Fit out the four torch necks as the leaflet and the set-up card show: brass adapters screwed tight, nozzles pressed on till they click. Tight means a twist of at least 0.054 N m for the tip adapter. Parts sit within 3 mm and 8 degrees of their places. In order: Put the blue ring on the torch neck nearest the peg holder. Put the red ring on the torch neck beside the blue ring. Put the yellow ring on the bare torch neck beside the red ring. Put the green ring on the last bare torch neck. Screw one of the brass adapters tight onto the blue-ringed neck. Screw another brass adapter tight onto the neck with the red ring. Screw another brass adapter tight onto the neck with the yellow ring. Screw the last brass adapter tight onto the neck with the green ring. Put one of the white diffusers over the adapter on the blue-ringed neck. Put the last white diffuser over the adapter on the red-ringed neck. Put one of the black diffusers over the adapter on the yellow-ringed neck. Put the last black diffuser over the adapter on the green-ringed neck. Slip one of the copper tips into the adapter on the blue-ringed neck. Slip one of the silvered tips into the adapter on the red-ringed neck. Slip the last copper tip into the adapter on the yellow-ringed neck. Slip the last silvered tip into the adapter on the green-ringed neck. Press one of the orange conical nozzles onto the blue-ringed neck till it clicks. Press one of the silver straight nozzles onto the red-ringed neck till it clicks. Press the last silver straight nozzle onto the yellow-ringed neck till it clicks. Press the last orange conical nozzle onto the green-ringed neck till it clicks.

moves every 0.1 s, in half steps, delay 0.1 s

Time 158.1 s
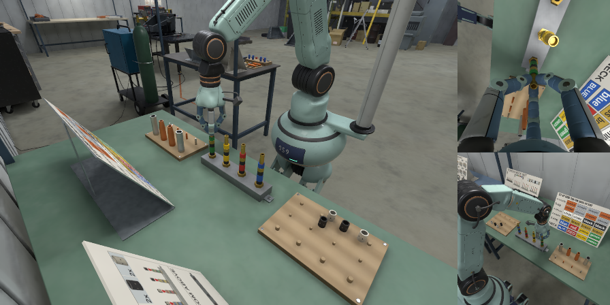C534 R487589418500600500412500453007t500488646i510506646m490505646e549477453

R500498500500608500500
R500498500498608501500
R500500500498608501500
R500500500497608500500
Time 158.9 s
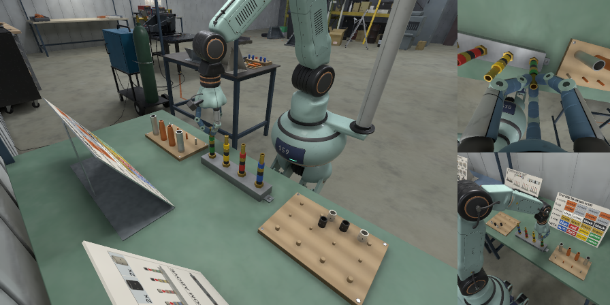C534 R487589418500600500462500592007t500488646i510506646m490505646e549477453

R500498500500608500500
R500498500500610500500
R499500498500610500500
R500500500498602501500t500509495i489494494m511492493
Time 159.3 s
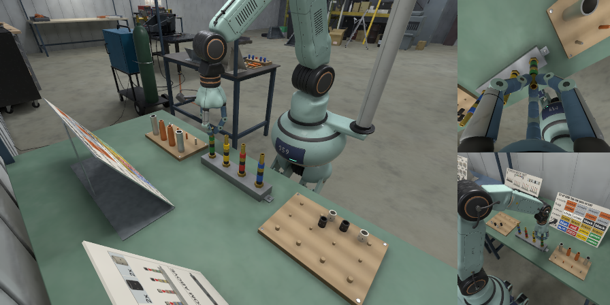C534 R487589418500600500542500591007t500488646i510506646m490505646e549477453

R498498501498568501500t500503499i496498498m504497498
R498498501500520500500t500499500i501500500m499500500
R500500500502462499500t500497500i503502500m498502500
R500500500500414500500t500495500i504502500m497502500
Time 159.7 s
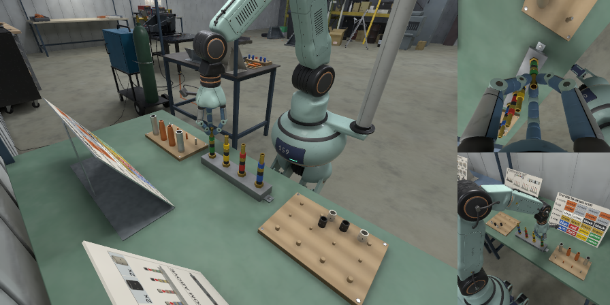C534 R487589418500600500570500571010t500487646i511507646m489506647e549477453

R500500500500394500500
R500500500500392500500t500498500i502501500m498501500
R500500500501390502500t500499500i501501500m497502500
R500500500501388502500i501501500
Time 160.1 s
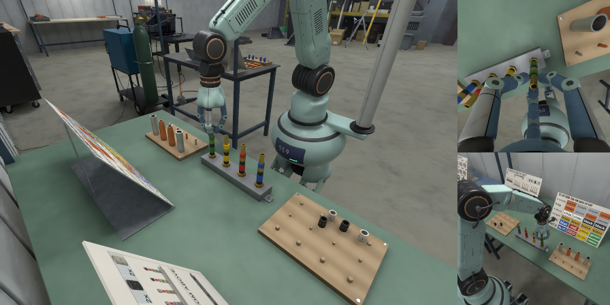C534 R487589418500600500499500600017t500483646i514508646m486507647e549477453

R500500500502390499500t500499500
R500500500502390499500
R500500500500390500500
R500500500500390500500
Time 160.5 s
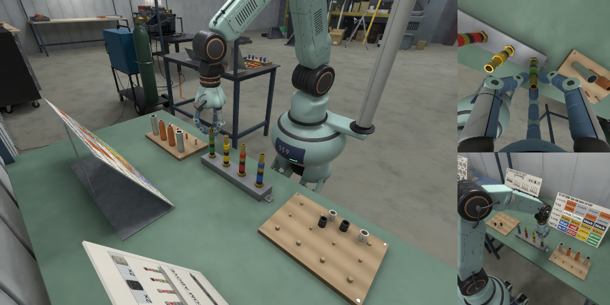C534 R487589418500600500425500566020t500482646i515509646m484509647e549477453

R500500500500390500500
R500500500500388500500
R500500500501390502500
R500500500501390502500
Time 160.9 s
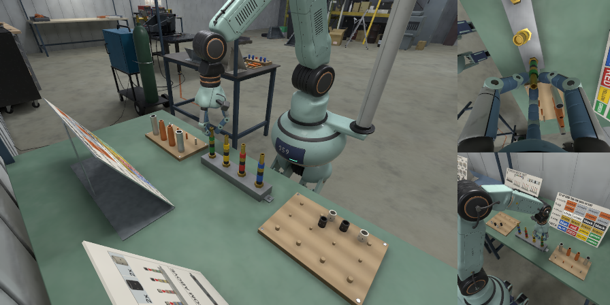C534 R487589418500600500401500488020t500482646i515509646m484509647e549477453

R500500500502392499500
R500500500502392499500
R500500500500390500500
R500500500500390500500
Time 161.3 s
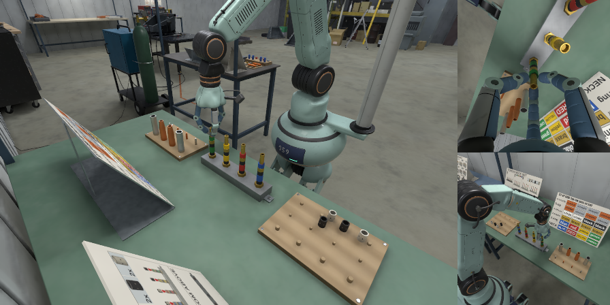C534 R487589418500600500442500419020t500482646i515509646m484509647e549477453

R500500500501390502500
R500500500501390502500
R500500500500390500500
R500500500502390499500
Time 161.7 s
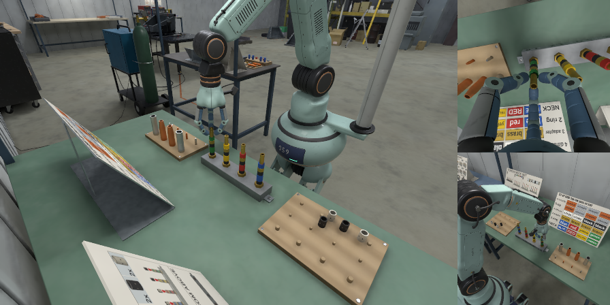C534 R487589418500600500522500402020t500482646i515509646m484509647e549477453

R500500500501392502500
R500500500501392502500
R500500500501392502500
R500500500500390500500t500504501i497498501m505497500
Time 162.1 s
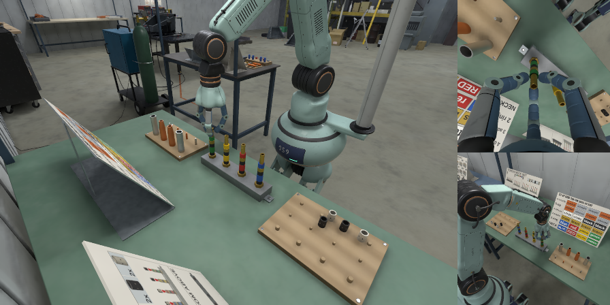C534 R487589418500600500587500451020t500482646i515509646m484509647e549477453

R500500500502392499500
R500500500501398502500t500505500i496497500m505497500
R500500500500436500500t500506500i495497500m505497500
R500500500500478500500t500506500i495497500m505497500
